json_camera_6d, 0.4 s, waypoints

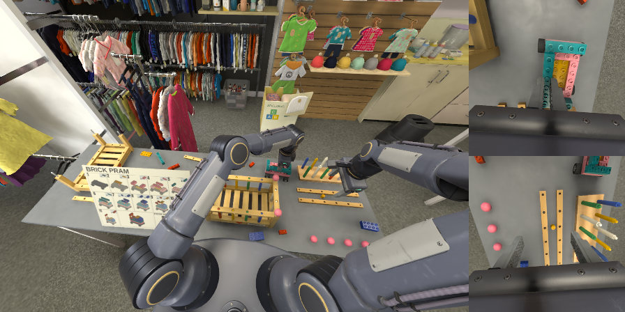R 387 109 622, -1 50 86, 6 -86 50, 76. L 230 55 818, -1 62 78, 22 -76 61, 9. Base. Camera 769, 0 -63 -78
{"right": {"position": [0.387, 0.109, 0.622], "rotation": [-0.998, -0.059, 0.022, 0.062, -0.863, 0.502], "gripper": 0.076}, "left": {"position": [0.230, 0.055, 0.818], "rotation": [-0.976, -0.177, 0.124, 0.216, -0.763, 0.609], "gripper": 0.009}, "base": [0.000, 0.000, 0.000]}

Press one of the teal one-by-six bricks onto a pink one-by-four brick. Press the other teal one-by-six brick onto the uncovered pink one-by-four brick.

{"right": {"position": [0.387, 0.109, 0.622], "rotation": [-0.998, -0.057, 0.021, 0.060, -0.862, 0.503], "gripper": 0.076}, "left": {"position": [0.230, 0.062, 0.826], "rotation": [-0.976, -0.170, 0.133, 0.216, -0.761, 0.612], "gripper": 0.000}, "base": [0.000, 0.000, 0.000]}
